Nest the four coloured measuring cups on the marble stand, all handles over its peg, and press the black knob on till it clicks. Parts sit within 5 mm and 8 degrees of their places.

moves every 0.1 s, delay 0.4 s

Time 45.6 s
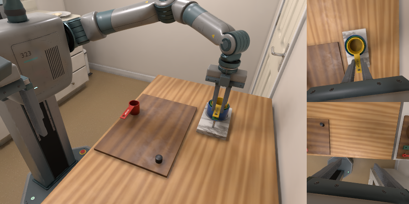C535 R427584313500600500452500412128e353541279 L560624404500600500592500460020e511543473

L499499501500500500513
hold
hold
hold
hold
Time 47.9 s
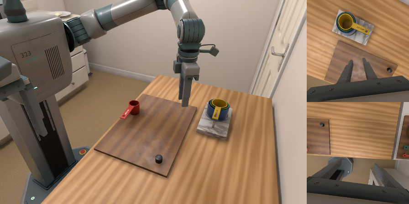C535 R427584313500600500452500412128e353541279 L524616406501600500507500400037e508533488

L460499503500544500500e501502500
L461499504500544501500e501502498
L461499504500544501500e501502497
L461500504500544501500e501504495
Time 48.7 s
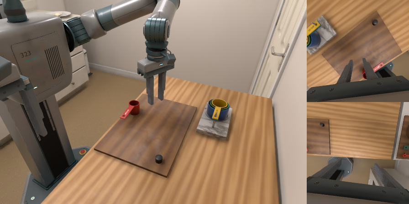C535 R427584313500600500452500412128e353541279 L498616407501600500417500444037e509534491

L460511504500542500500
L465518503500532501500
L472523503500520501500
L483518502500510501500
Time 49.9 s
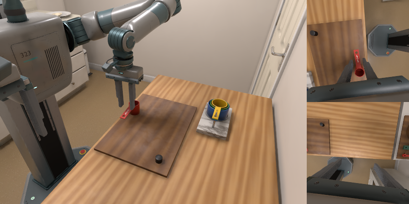C535 R427584313500600500452500412128e353541279 L471624409500600500407500535037e511541482

L500516501
hold
hold
hold
hold
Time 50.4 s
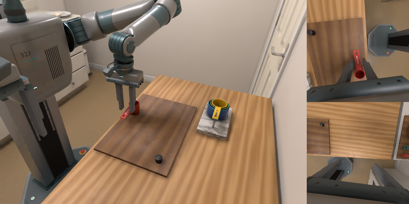C535 R427584313500600500452500412128e353541279 L471629409500600500406500535037e512543481

L500500502500500500462
hold
hold
hold
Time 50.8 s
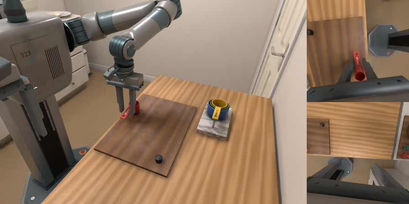C535 R427584313500600500452500412128e353541279 L471631409500600500406500535037e512544481

hold
L499499501
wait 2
L500481501
L503463501
L513445500e490470514
L525439500
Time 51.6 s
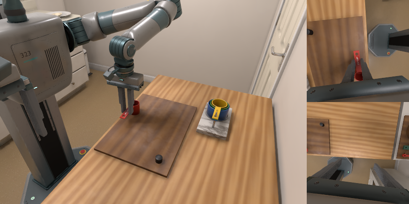C535 R427584313500600500452500412128e353541279 L471631409500600500406500535020e512544481

L543446499500501500500
L559460498
L571477497500502499500
L577489497e504511509
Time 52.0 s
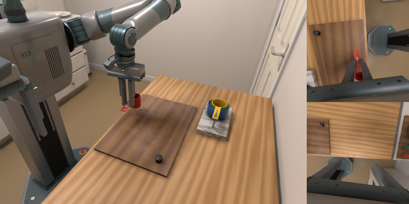C535 R427584313500600500452500412128e353541279 L474619409500600500406500535020e510539483

L579497497e504512503
L579499498500501499500e505514498
L579500497e505514492
L579501497500501499500e505513486
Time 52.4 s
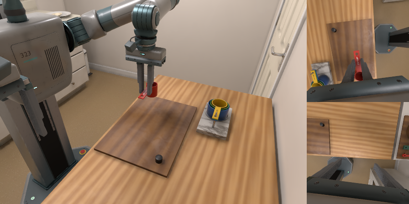C535 R427584313500600500452500412128e353541279 L493606407499600500407499537020e509535490

L580501497500501498500e504511479
L579502497500502498500
L578502497
L573505497
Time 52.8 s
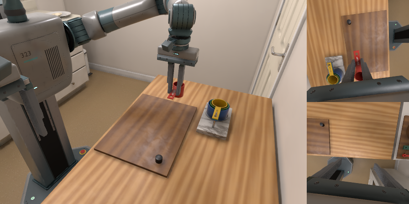C535 R427584313500600500452500412128e353541279 L517606406499600500407499538020e511540491

L558512498
L540518499
L522515500
L509509500
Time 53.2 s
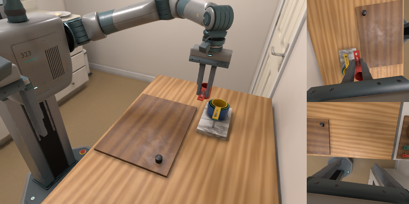C535 R427584313500600500452500412128e353541279 L546606404498600500408499540020e512543484

hold
hold
hold
hold
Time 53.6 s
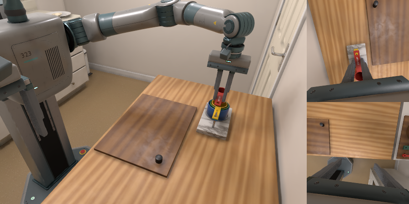C535 R427584313500600500452500412128e353541279 L560611404499600500408499540020e513548475

L500503501
L500508502
L500515502
L500521502
L499523501
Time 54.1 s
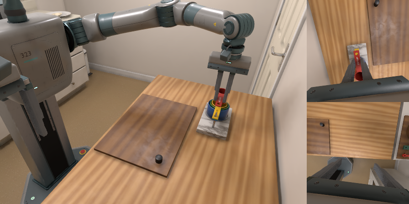C535 R427584313500600500452500412128e353541279 L560612404500600500408500540020e513549475

L499521501
L499517501
L499514501
L499510501
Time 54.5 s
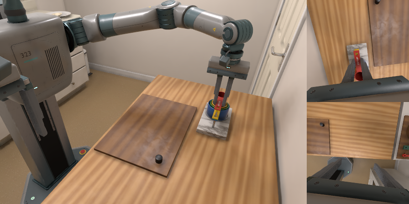C535 R427584313500600500452500412128e353541279 L560617404500600500408500540020e513551475

L499506501
L499503501
hold
hold
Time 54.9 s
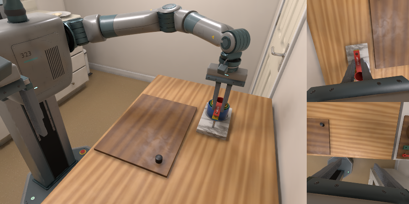C535 R427584313500600500452500412128e353541279 L560623404500600500408500540020e514554476

hold
L499499501500501500513
hold
hold
hold
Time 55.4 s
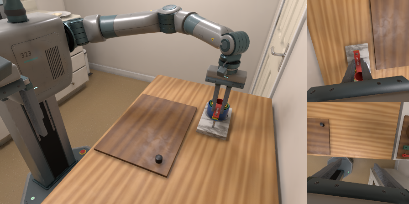C535 R427584313500600500452500412128e353541279 L560624404500600500408500540020e514555476

hold
hold
L495485498500500500508
L488473492
L472471479
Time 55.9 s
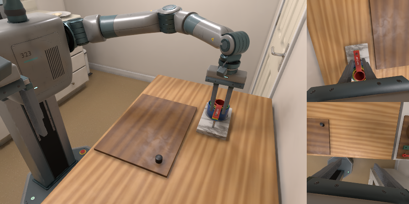C535 R427584313500600500452500412128e353541279 L560624404500600500409500540033e514555476

L456479466e494484482
L445490458e494487476
L441495455
L440498454
L440499454
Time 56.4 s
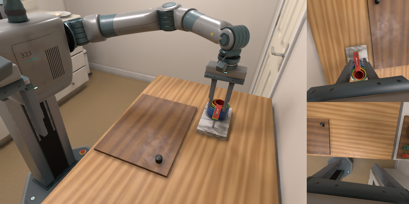C535 R427584313500600500452500412128e353541279 L557618401500600500408500540041e513552475

L440499454
L440500454
L441505454
L443513456
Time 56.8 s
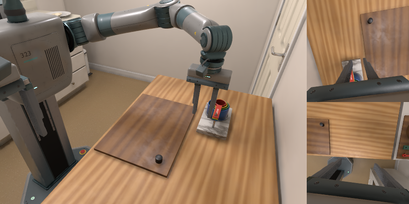C535 R427584313500600500452500412128e353541279 L538616386500600500409500540041e511548467

L450527462e488511461
L460539470
L474543482
L486539491
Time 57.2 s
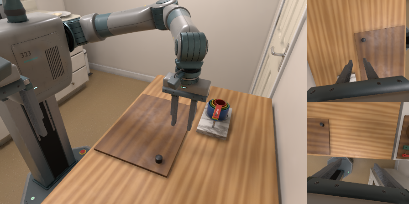C535 R427584313500600500452500412128e353541279 L518616370500600500409500540041e508546454

L494525497
hold
hold
hold
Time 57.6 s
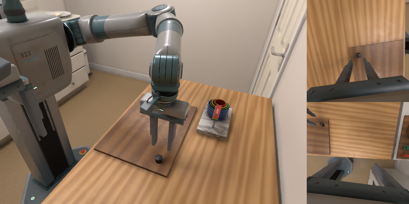C535 R427584313500600500452500412128e353541279 L504628358500600501408500540041e504551443

hold
hold
hold
hold
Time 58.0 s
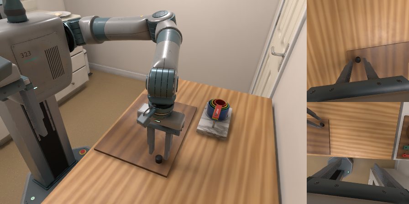C535 R427584313500600500452500412128e353541279 L503634357500600500409500540041e505555442

L500499502
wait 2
L500508502
L500516502
L500519502
L500514501
L499507501
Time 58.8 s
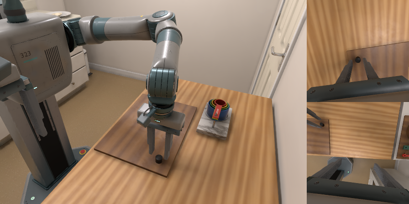C535 R427584313500600500452500412128e353541279 L503634357500600500409500540041e505555442

L499503501
hold
hold
L500499502500500500460
